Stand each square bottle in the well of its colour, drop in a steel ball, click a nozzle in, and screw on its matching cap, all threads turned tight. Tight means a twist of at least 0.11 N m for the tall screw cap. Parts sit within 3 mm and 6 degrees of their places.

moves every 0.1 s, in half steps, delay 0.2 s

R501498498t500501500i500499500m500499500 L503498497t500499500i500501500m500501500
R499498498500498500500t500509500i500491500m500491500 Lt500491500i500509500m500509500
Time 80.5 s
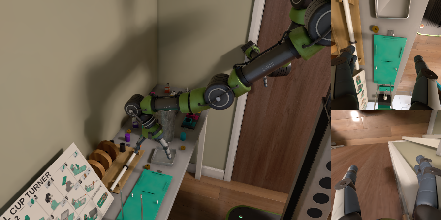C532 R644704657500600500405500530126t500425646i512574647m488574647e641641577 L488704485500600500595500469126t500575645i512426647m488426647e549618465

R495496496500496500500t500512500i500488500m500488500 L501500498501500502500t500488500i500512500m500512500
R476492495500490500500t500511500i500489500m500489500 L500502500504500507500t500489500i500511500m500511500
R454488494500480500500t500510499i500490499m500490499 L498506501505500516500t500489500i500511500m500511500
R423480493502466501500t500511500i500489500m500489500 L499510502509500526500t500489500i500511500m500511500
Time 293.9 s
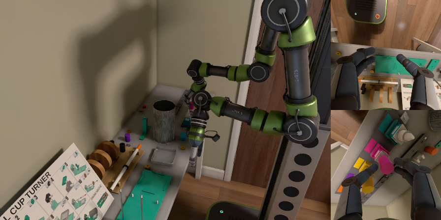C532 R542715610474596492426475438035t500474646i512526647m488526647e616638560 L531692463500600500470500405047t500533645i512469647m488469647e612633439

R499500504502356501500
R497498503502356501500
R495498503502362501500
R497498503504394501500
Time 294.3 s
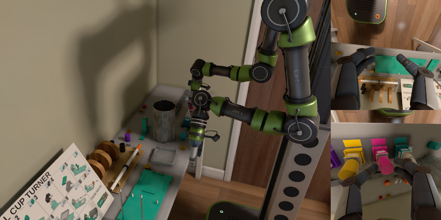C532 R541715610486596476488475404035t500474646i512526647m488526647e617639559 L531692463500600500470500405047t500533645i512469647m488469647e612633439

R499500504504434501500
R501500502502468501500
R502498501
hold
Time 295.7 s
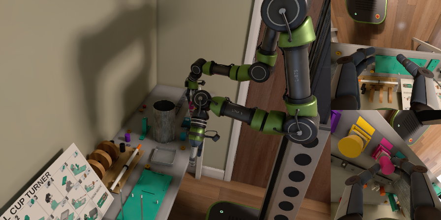C532 R541715610502597474544476413024t500480646i512520648m488521647e616639560 L531692463500600500470500405047t500533645i512469647m488469647e612633439

R507500498500580500500t500518492i500487495m500487495
R507500496500610500500t500517493i500486495m500486495
R507500496500632500500
R507500496500642500500
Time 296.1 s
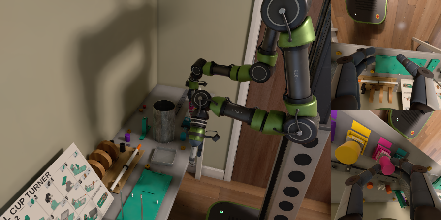C532 R541715610493596474515476404020t500482645i512519647m488521646e618639559 L531692464500600500470500405047t500533645i512469647m488469647e612633439

R506500495500646500500
R504500495501646498500
R502500494501646498500
R502500494501646498500
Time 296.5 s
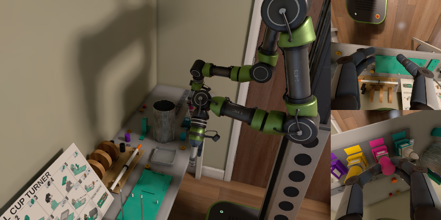C532 R542715609476596487440475424020t500482645i512519647m488521646e617639560 L531692463500600500470500405047t500533645i512469647m488469647e612633439

R500498494500646500500
R500498494498644499500
R497498495498644499500
R497500495498644499500
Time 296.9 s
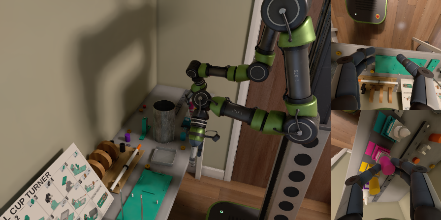C532 R542715609475596510403475496020t500482645i512519647m488521646e612638562 L531692463500600500470500405047t500533645i512469647m488469647e612633439

R497500497500646500500
R497500497500646500500
R494498498500646500500
R494500500498646501500
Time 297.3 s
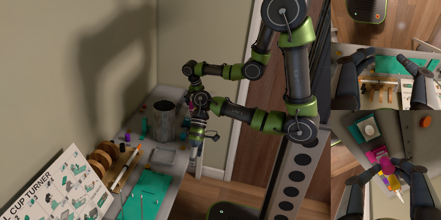C532 R541715608488596524426475562020t500482645i512519647m488521646e608638565 L531692463500600500470500405047t500533645i512469647m488469647e612633439

R496500501498646501500
R497500503499642502500
R498498501500622500500
R499498502500598500500
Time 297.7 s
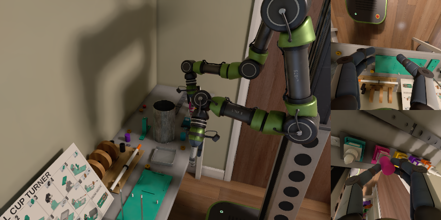C532 R541716608510596524498476597020t500482645i512519647m488521646e606638567 L531692463500600500470500405047t500533645i512469647m488469647e612633439

R499500502499582502500
R501500502499574502500
R501500502500572500500
R501500502500570500500
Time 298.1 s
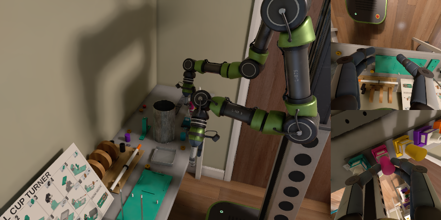C532 R540716609523596513557476579020t500482645i512518646m488521646e606638567 L531692463500600500470500405047t500533645i512469647m488469647e612633439

R501500502500570500500
R503500503502568501500t500515495m500485495
R504498501502556501500
R504498501502542501500
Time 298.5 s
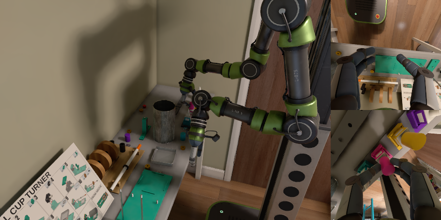C532 R540716609526597502584476549020t500483645i512517646m488521646e608638566 L531692463500600500470500405047t500533645i512469647m488469647e612633439

R502498499500496500500
Rt500516494i500491497m500484494
R501500496500484500500
R502500499
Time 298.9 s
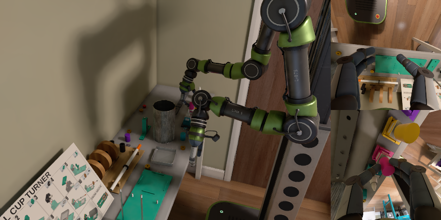C532 R540715609526597497592477531019t500482645i512515646m488521647e609638566 L531692464500600500470500405047t500533645i512469647m488469647e612633439

hold
hold
Rt500513495i500493498m500486495
Rt500506498i500497499m500494498
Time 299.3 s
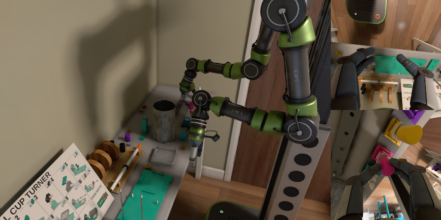C532 R540716609525597498591477534019t500482645i512515646m488521647e609638566 L531692463500600500470500405047t500533645i512469647m488469647e612633439

Rt500499500i500501500m500501500
Rt500498500i500502500m500502500
Rt500497500i500503500m500503500
Rt500496500i500504500m500504500
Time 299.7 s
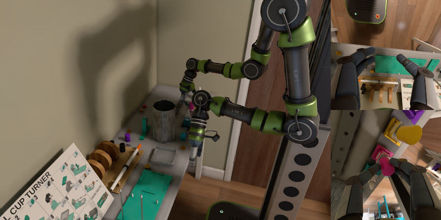C532 R540716609526597498591477534023t500480645i512517646m488523647e609638566 L531692463500600500470500405047t500533645i512469647m488469647e612633439

Rt500491500i500511500m500508500
Rm500505500
Rm500502499
Rm500500499
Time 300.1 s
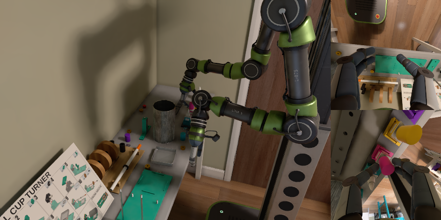C532 R540716609526597498591476534038t500473645i512525646m488529647e609638566 L531692464500600500470500405047t500533645i512469647m488469647e612633439

Rm500499500
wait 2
R500494500
R501488498
R502472499
R502456499
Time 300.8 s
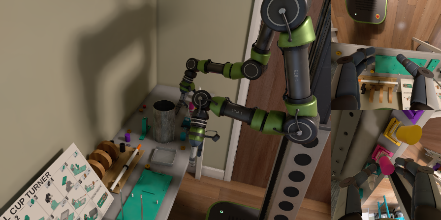C532 R540715609526597498591476534041t500470645i512529646m488528647e609638566 L531692463500600500470500405047t500533645i512469647m488469647e612633439

R501450490501484498500
R498452480501462496500
R496466465504436495500
R494478456504418495500
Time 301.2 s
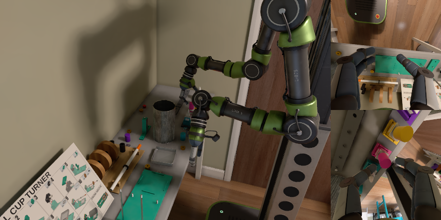C532 R540708608526596501588476542041t500470645i512529646m488528647e610638565 L531692463500600500470500405047t500533645i512469647m488469647e612633439

R494490450503406497500
R495496448502400499500
R495502446502398499500
R495506446502398501500
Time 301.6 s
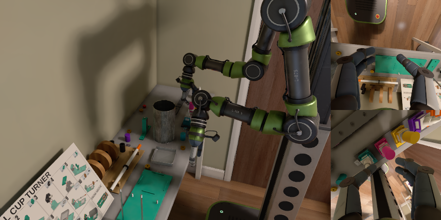C532 R539705602525596515561472574041t500470645i512529646m488528647e610638564 L531692463500600500470500405047t500533645i512469647m488469647e612633439

R495508446501398502500
R495510446501398502500
R495512446501396502500
R495512448501396504500
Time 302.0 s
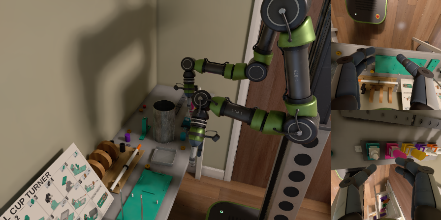C532 R537706592509595529500471596041t500470645i512529646m488528647e612638561 L531692463500600500470500405047t500533645i512469647m488469647e612633439

R494512450499396504500
R496512451499396504500
R496514451499396502500
R496514451499398502500
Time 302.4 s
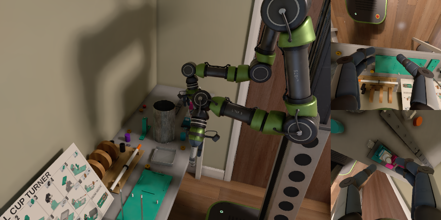C532 R535708585491595530452470582041t500470645i512529646m488528647e614638560 L531692463500600500470500405047t500533645i512469647m488469647e612633439

R494514450499398504500
R494512452497396503500
R494512452498396501500
R493512454498396501500
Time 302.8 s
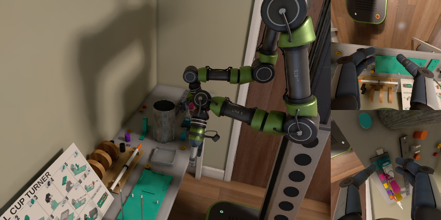C532 R534711575473595516411469534041t500470645i512529646m488528647e618639559 L531692463500600500470500405047t500533645i512469647m488469647e612633439

R491514453499396502500
R491514453499396502500
R489514455498396499500
R489516455499396498500
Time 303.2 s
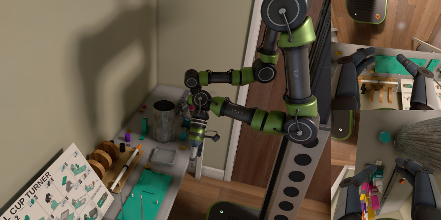C532 R532713568468595499407468484041t500470645i512529646m488528647e618639559 L531692463500600500470500405047t500533645i512469647m488469647e612633439

R484520457500402494500
R481524461500408492500
R480528471500424492500
R483532480502444492500
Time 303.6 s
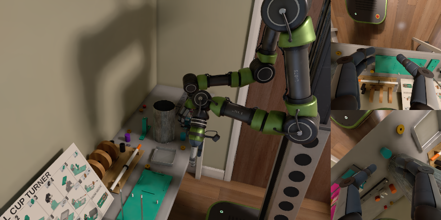C532 R529717559478595479436470430041t500470645i512529646m488528647e614638559 L531692463500600500470500405047t500533645i512469647m488469647e612633439

R489530488502466494500
R496522493
hold
R502504499
